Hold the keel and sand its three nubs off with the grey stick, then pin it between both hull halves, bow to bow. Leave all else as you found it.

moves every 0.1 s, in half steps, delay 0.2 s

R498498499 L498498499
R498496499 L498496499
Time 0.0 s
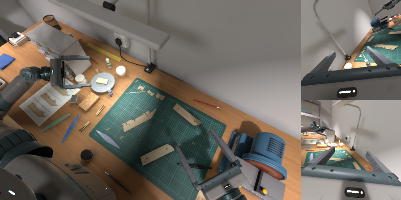C562 R536631281460510591591495541128e564648138 L422641366599507512508539408128e292666310

R498488499e500490500 L498488499e500490500
R500476497e500478500 L498476499e500478500
R500462497e500462500 L500462497e500462500
R500450497e500452500 L500448497e499452502
R498436499e503444502 L500436497e499442504
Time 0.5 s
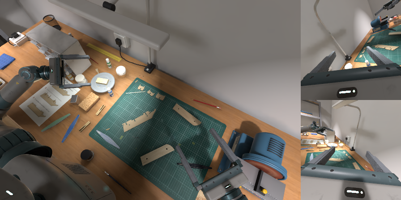C562 R536628281460510591591495541128e564645138 L422638366599507512508538408128e292664310

R498432499e503440502 L498432499e499438504
R498434499e503440502 L498434499e500438503
R498440499e500440500 L498440499e500440500
R498438499e500440500 L500438497e500440500
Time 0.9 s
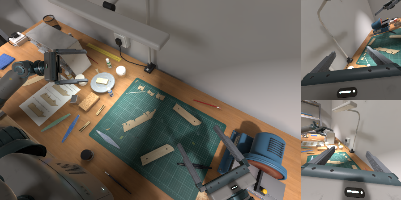C562 R536618281460510591591495541128e564636139 L422628366599507512508539408128e292654310

R500438497e500438500 L500438497e500440500
R500436497e500440500 L500436497e499440502
R500440497e500442500 L498440499e500442500
R498440499e500442500 L498440499e500442500
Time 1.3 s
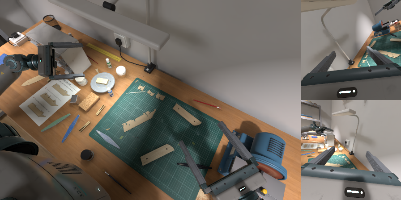C562 R536609281460510591591495541128e564627139 L422619366599507512508539408128e292645310

R498440499e500440500 L498440499e500442500
R498440499e500440500 L498440499e500440500
R498440499e500440500 L498440499e500440500
R498440499e500440500 L500440497e500440500
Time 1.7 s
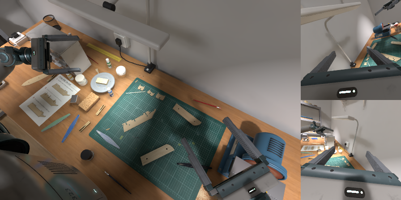C562 R536600281460510591591495541128e564620139 L422611366599507512508539408128e292638310

R500440497e500440500 L500440497e500440500
R500440497e500442500 L500440497e500442500
R500440497e500442500 L498442499e500442500
R498442499e500442500 L498442499e500444500
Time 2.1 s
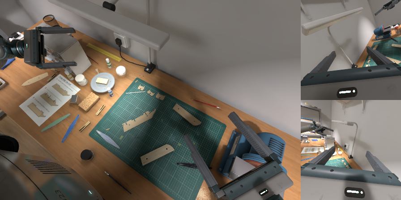C562 R536590281460510591591495541128e564608139 L422600366599507512508538408128e292626310

R498442499e500442500 L498442499e500444500
R498446499e498444499 L498446499e501446498
R498454499e497448498 L500454497e501450496
R500466497e497462498 L500466497e501462496
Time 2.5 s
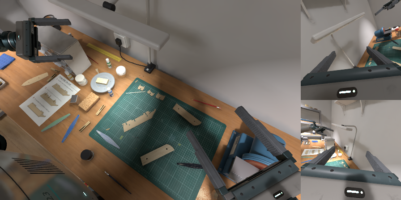C562 R536582281460510591591495541128e564602139 L422592366599507512508538408128e292620310

hold
R500490497 L498490499
hold
hold
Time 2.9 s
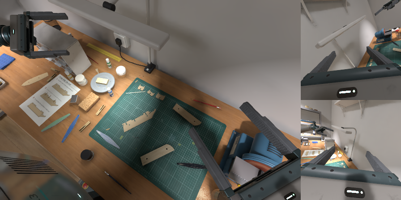C562 R536577281460510591591495541128e563595138 L422588366599507512508539408128e292613309

B497497497
B490489488
B479477475
B469467464
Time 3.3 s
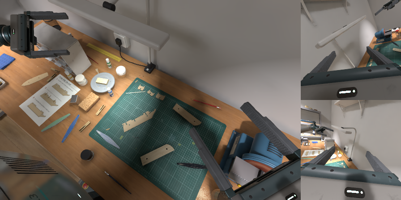C562 R536577279461510591592495540128e563595134 L424588365599507510507538408128e294613309

B462460457
B459457454
B461459455
B467466461
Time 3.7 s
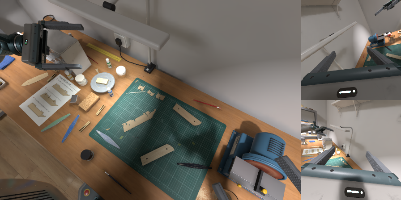C562 R546577248470509595595495531128e558596109 L442587346600507500498539408128e305613305

B477475471
B488487485
hold
hold
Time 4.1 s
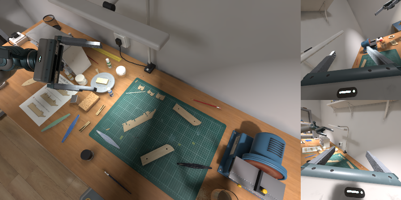C562 R552577218480509597598495521128e550594075 L458587325599507491489539409128e319613298

hold
hold
hold
hold
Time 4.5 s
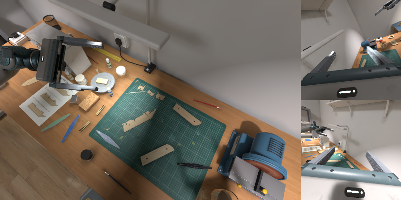C562 R552577219480510597598495521128e549594073 L458588327599507490488538408128e320613298

hold
hold
R497498500
hold
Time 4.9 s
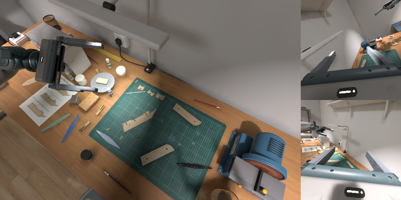C562 R552577219480510597598495521128e549595073 L458587326599507490488538408128e320613298

hold
hold
hold
hold
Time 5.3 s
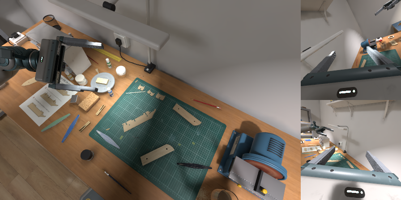C562 R552577219480510597598495521128e549595073 L458587326599507490488538408128e320613298

hold
R501500498
R504504498
R508508496501502498500
R511512496e495522503
R512514497e495530506
R514518498501502498500e495532509
R517520498e494534508
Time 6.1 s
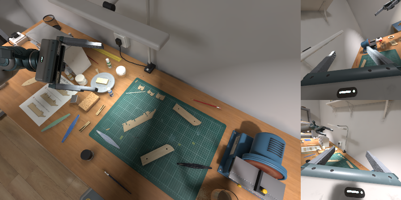C562 R553578219480509598598495520128e548596073 L458587326599507490488538408128e320613298

R518526499501502496500e494538511
R520528500e494544513
R520532503e496548518
R519536508501500496500e497552523
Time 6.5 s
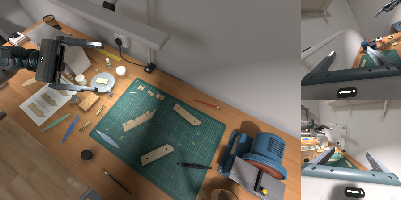C562 R556582219481509598598494519128e547603075 L458587326599507490488539408128e320613298

R517542511e496558528
R515544517502498497500e498560532
R511548521502496497500e500564538
R509550527501494496500e504566544
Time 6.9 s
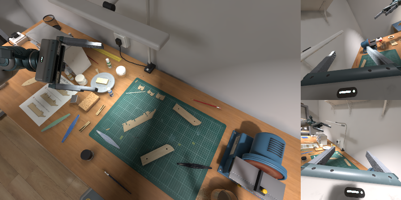C562 R559588220481509598598491519128e546612079 L458587326599507490488539408128e320613298

R503552535501492496500e506568553
R497554543501490496500e510568561
R490554551501488493500e512568568
R483554560501486493500e516566576
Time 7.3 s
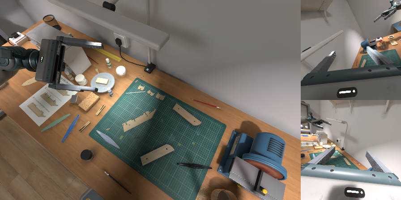C562 R561596225478508597597489522128e547623087 L458587326599507490488539408128e320613298

R474554569500482490500e521562583
R465552577500480490500e524558593
R456550582499476489500e528554601
R446548588500474487500
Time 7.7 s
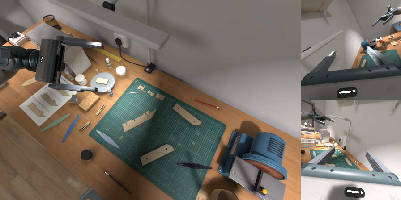C562 R558605234471508595594485530128e550634099 L458587326599507490488539408128e320613298

R437546593500472484500
R428542598499470482500
R421538601499468479500
R414534600497466475500
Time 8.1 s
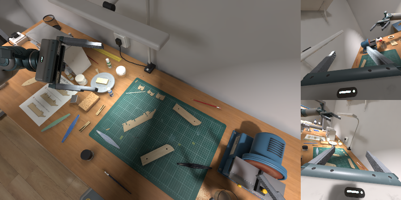C562 R550613249458511590588479543128e554641117 L458587326599507490488538408128e320613298

R406532597497464472500e540504636
R401532593496462469500e542494637
R397530589496460469500e541484639
R396530584496460466500e538476639
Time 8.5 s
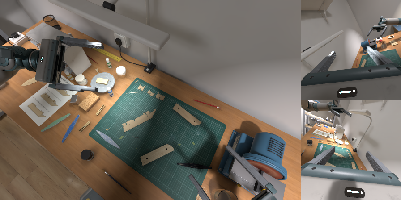C562 R536619265444518581574469559128e560643138 L458587326599507490488538408128e320613298

R398530578496460463500e535466640
R403532569497462459500e532456637
R406532561496462456500e528450632
R412534553495462455500e525442629
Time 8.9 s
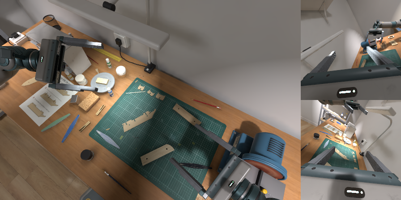C562 R522623277433529568556460572128e564641155 L458587326599507490488538408128e320613298

R420534547495462455500e522436624
R431536540495464455500e518430619
R441538533496466453500e515428611
R452538528494468452500e511424605
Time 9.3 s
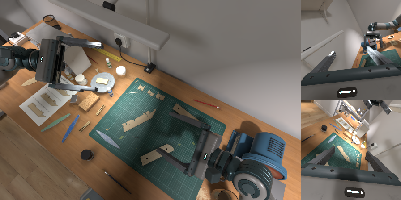C562 R508629287429547553529451582128e568633175 L458587326599507490488538408128e320613298

R463536524494470452500e506422599
R474536520496470453500e503422594
R482534516495472455500e500424584
R492532514496476456500e498426577
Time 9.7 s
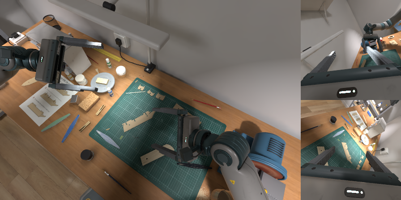C562 R499635293434565538501450587128e570621192 L458587326599507490488538408128e320613298

R500528513495478458500e496428570
R504524511495480461500e493432563
R510520510496482463500e491436557
R514516508496484466500e492440549
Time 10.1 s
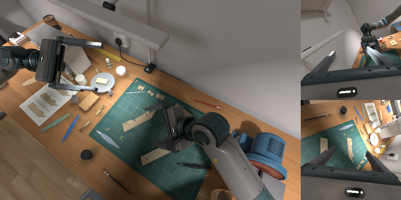C562 R497641296447580528477455586128e571610205 L458587326599507490488538408128e320613298

R515514507496486469500e492444542
R516512505498488473500
R515508504499492476500
R513506503498492480500
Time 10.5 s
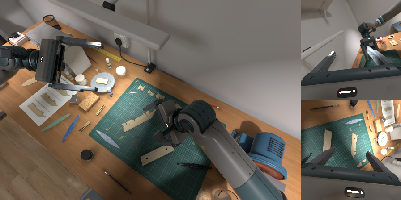C562 R499644298463590521459464584128e569598214 L458587326599507490488538408128e320613298

R512502501500494484500
R510502500499496489500e496478515
hold
hold
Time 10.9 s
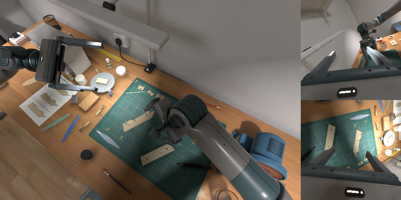C562 R501646298471594518453469583128e568595217 L458587326599507490488538408128e320613298

hold
hold
hold
hold
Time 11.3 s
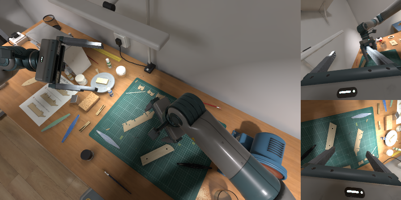C562 R501646299473595518451471582128e568593218 L458587326599507490488538408128e320613298

R499496494
hold
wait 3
R499502502 L497514500500502503500
R497506508500500497500 L493534502501502508500
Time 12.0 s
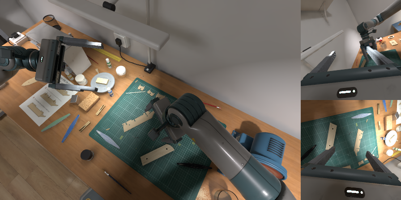C562 R501646298473595518451471582128e568593218 L458587326599507490488538408128e320613298

R492514517497500495500 L488570503499504517500
R486520527495502491460 L480602502497506526460
R483524538491502488460 L474638495497510533460e487486490
R480528545491504488460 L468662485496514540460
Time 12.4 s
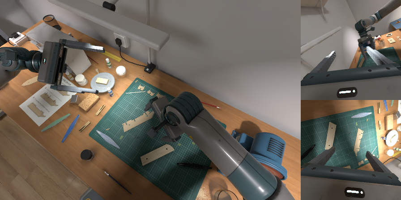C562 R501648301475596516451473583127e566593221 L456596327598514489484537409124e319614296

R480530548491504485472 L465678470497516546460
R480532548491504485500 L462684457496516548460
R480534548490504484500 L462682445497516549500e489458511
R478538547491504485500 L462680435496516548500e494450523
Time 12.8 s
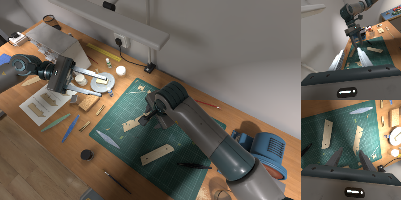C562 R497652308482598511451481585068e557592230 L452623324592535481470530410044e317611295

R478546547491502485500 L463674427496518548500e499442537
R480556545491502485500 L462670419494518546500e512442550
R483572545491502485500 L464662410495518545500
R483584540491504485500 L466652404495516542500
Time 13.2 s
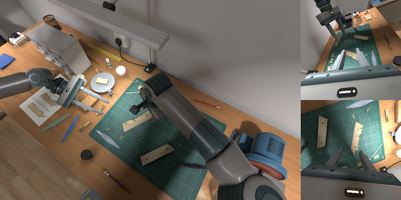C562 R494658315489599507451489586068e549592238 L447648315580553473457520412044e316606297

R486594534493504487500 L469630404496514538500
R488592529496502489500 L474608411495512532500
R492580519497502490500 L479578427496510525500
R493562512 L486552443496508518500
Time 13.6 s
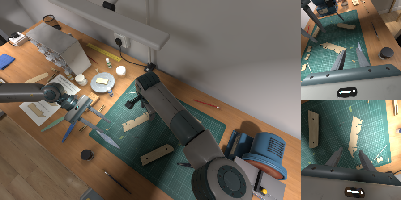C562 R492672322497600501452498588068e536595246 L442672301564568465447507416044e319599305

R498538506 L492528465
R499518502
hold
L501498498502500501500
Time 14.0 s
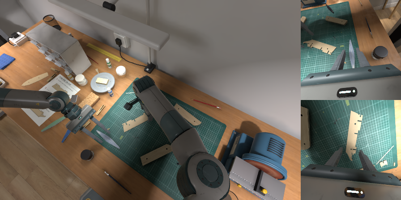C562 R491682324500600500452500588068e528600248 L439680293556573461443500418044e322602307

L501498498
hold
hold
hold
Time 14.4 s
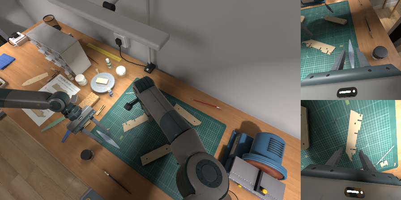C562 R491682325500600500452500588068e527600248 L440681293556573461443500418044e323603307

hold
hold
L499496494
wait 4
R500506497 L502506497
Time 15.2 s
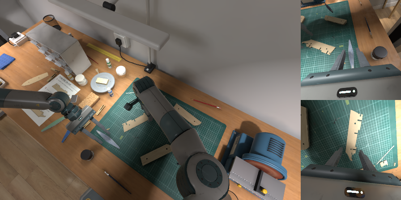C562 R491682325500600500452500588068e528600248 L439680292556573461443500418044e323603307

R500518497 L505516497
R500532497 L509528495
R498540499 L511536493
R498536499 L511534493
R500526497 L508526493
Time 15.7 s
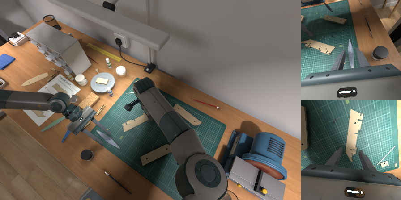C562 R491685325500600500452500588068e526602248 L440683292556573461443500418044e323607306

R500514497 L505514497
hold
hold
hold
